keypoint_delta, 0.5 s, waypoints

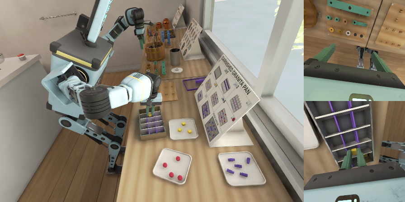R -89 604 684, -18 98 -1, -98 -18 -11, 16. L -121 402 1239, 1 100 0, -4 0 -100, 110. Base. Camera 659, -8 60 79, 99 13 0

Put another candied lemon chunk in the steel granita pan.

R483508498530499504538510505 L500500500 B500500500
